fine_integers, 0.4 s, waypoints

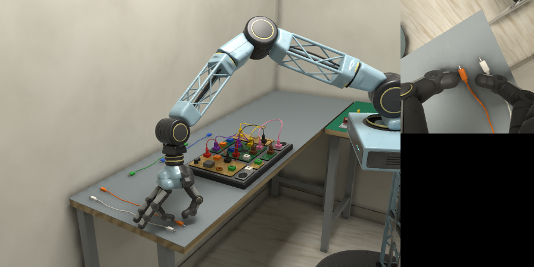R 737 397 27, -7 22 -97, 84 54 6, 23, tips 0 -24 158, 30 124 157, 0 22 160, -30 125 157. Base. Camera 443 1474 739, 18 -92 -36, -98 -19 -3
73721,39726,2723,-14068,-26080,-2364,2331,0,-2450,15760,3034,12413,15703,0,2211,15968,-3034,12488,15661,0,0,0

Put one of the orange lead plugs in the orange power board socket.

73421,39378,517,-13632,-26294,-2340,2300,0,-2451,15729,3034,12419,15656,0,2236,15981,-3034,12494,15654,3,-2,1
